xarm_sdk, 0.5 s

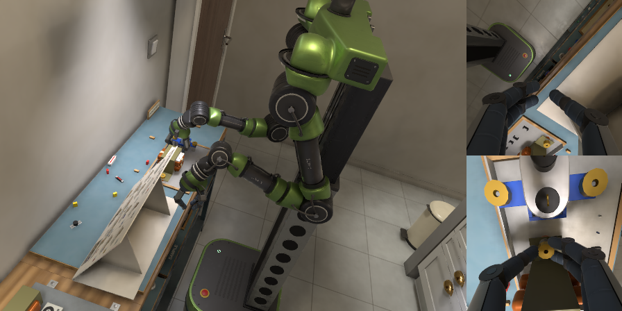R 460 -78 64, 0 -1 -100, -100 0 0, 13, tips 0 -15 144, 12 14 146, -12 15 146. L 290 263 140, 0 -1 -100, 82 57 0, 14, tips 0 16 145, 12 -15 146, -12 -15 147. Base. Camera 132 1035 1021, 6 -78 -62, -95 -24 21
right.set_servo_cartesian([459.8, -78.1, 64.0, -179.8, -0.4, -90.2])
right.set_gripper_position(86)
right.move_thumb(0.0, -15.3, 144.2)
right.move_index(11.5, 13.7, 146.0)
right.move_middle(-11.5, 15.3, 146.3)
left.set_servo_cartesian([290.4, 263.0, 140.2, -179.9, 0.5, 125.1])
left.set_gripper_position(95)
left.move_thumb(0.0, 16.1, 145.3)
left.move_index(11.5, -14.9, 146.4)
left.move_middle(-11.5, -15.3, 146.6)
base.move(0.0, 0.0, 0.0)

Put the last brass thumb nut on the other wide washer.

right.set_servo_cartesian([459.3, -78.2, 56.8, -179.7, -0.4, -90.2])
right.set_gripper_position(3)
right.move_thumb(0.0, 2.1, 136.8)
right.move_index(11.5, -1.5, 139.7)
right.move_middle(-11.5, -2.2, 138.6)
left.set_gripper_position(97)
left.move_thumb(0.0, 16.4, 145.4)
left.move_index(11.5, -15.3, 146.5)
left.move_middle(-11.5, -15.7, 146.7)
